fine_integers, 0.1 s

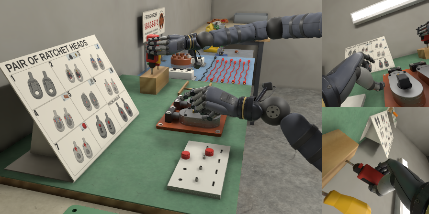R 768 -235 177, 100 -4 -4, 3 100 -3, 36, tips 15 20 124, 21 71 125, 4 71 125, -12 70 122, -28 87 110. L 514 128 84, 72 -33 -61, -69 -18 -70, 47, tips 18 -6 124, 14 -94 125, 7 -43 74, -10 -40 66, -21 -39 60. Base. Camera 366 967 422, 27 -89 -37, -96 -29 0
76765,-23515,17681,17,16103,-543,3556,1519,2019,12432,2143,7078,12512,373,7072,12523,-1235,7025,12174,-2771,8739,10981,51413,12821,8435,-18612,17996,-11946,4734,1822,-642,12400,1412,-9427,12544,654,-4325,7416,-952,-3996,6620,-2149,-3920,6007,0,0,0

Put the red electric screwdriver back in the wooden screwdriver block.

76598,-23577,17459,17,16177,-561,2074,1802,6319,10631,2036,4576,11671,468,5967,12222,-1186,6327,11962,-2768,8753,11005,51383,12808,8469,-18606,17994,-11949,6913,1622,1058,12300,1574,-10559,12425,652,-4327,7427,-952,-3998,6626,-2101,-3911,5984,-1,0,-2
